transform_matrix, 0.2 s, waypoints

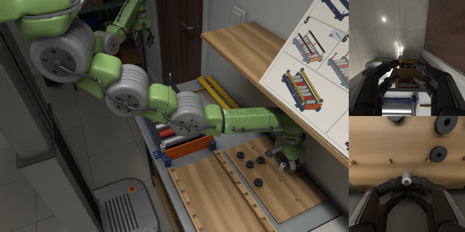R 671 -394 42, 23 0 -97, 0 100 0, 14, tips 18 -15 146, 18 15 146, -18 5 143, -18 -7 143. L 433 492 151, 0 0 -100, 100 -1 0, 31, tips 18 23 147, 18 -23 147, -18 -23 147, -18 23 147. Base. Camera 118 -758 799, 25 69 -68, 92 -39 -5
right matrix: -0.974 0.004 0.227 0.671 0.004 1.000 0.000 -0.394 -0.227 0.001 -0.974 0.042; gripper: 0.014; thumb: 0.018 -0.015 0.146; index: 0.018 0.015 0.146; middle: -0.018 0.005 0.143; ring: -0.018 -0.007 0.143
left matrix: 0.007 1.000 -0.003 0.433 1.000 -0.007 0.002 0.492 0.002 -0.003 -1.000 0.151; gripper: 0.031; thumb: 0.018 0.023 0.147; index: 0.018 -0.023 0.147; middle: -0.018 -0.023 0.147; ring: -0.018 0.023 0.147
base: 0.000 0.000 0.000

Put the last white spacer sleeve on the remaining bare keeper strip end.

right matrix: -0.974 0.004 0.227 0.671 0.004 1.000 0.000 -0.391 -0.227 0.001 -0.974 0.048; gripper: 0.000; thumb: 0.018 -0.004 0.142; index: 0.018 -0.003 0.139; middle: -0.018 -0.003 0.139; ring: -0.018 0.001 0.140
left matrix: 0.007 1.000 -0.003 0.433 1.000 -0.007 0.003 0.492 0.002 -0.003 -1.000 0.151; thumb: 0.018 0.024 0.147
